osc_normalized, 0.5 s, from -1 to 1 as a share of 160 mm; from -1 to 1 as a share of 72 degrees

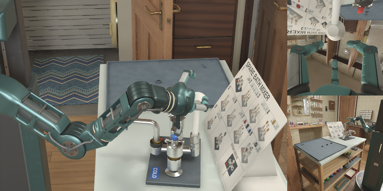R 75 624 282, -86 47 -21, -52 -76 39, 72, tips 0 -44 152, 38 22 152, -38 22 152. Base. Camera 1314 412 956, -87 5 -48, 6 100 -1

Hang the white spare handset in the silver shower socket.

[-0.136, 0.005, 0.046, -0.046, -0.143, -0.251, 0.03, 0.000, 0.000, 0.000, 0.000, 0.000, 0.000, 0.000, 0.000, 0.000, 0.000, 0.000, 0.000]
